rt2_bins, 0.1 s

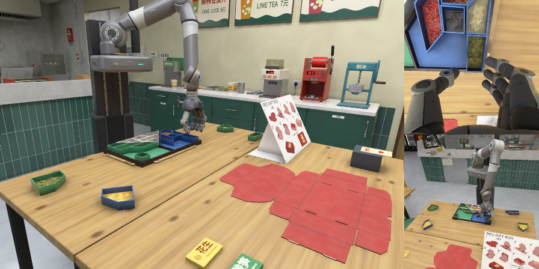R 364 291 90, -1 3 -100, -33 94 3, 55, tips 0 -40 176, 30 38 178, 0 38 178, -30 38 178. Base. Camera 1491 -424 448, -79 55 -28, 56 83 2

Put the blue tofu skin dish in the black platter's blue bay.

0 129 126 128 128 128 127 168 128 131 128 128 125 128 128 125 128 128 126 128 128 128 128
